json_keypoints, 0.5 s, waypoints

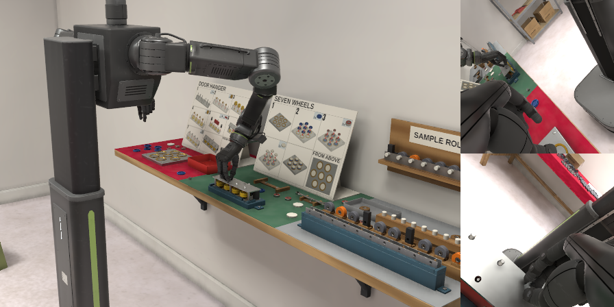R 346 -176 66, 0 0 -100, -100 -5 0, 2, tips 12 30 104, 20 45 105, 6 44 104, -8 33 52, -17 33 47. L 313 358 180, 0 0 -100, 14 99 0, 18, tips 13 -18 104, 13 -61 106, 6 -37 62, -8 -34 55, -18 -33 50. Base. Camera -704 -1614 640, 57 78 -27, 81 -59 1
{"right": {"points": [345.9, -175.8, 186.4, 357.4, -175.9, 66.4, 335.0, -177.0, 66.4], "thumb": [12.1, 29.9, 104.2], "index": [20.0, 45.5, 105.0], "middle": [5.5, 44.3, 104.5], "ring": [-7.9, 33.2, 52.0], "little": [-17.3, 33.0, 46.8]}, "left": {"points": [313.3, 357.5, 300.1, 315.7, 376.3, 180.1, 310.2, 338.7, 180.1], "thumb": [12.7, -18.1, 104.3], "index": [12.6, -60.8, 105.6], "middle": [5.6, -36.8, 62.2], "ring": [-8.1, -33.7, 55.2], "little": [-17.6, -32.9, 50.2]}, "base": [0.0, 0.0, 0.000]}

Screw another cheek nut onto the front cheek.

{"right": {"points": [346.4, -176.5, 186.0, 349.3, -186.3, 66.0, 342.9, -167.4, 66.0], "thumb": [14.1, 39.9, 100.8], "index": [18.8, 41.0, 103.3], "middle": [4.9, 41.0, 102.8], "ring": [-7.9, 33.2, 49.7], "little": [-17.5, 33.0, 43.9]}, "left": {"points": [312.8, 356.7, 300.5, 315.3, 375.8, 180.5, 309.9, 338.4, 180.4], "thumb": [12.9, -17.9, 104.6], "index": [12.5, -60.5, 105.4], "middle": [5.6, -36.8, 62.4], "ring": [-8.1, -33.9, 54.4], "little": [-17.4, -32.9, 50.4]}, "base": [-0.1, 0.0, 0.000]}
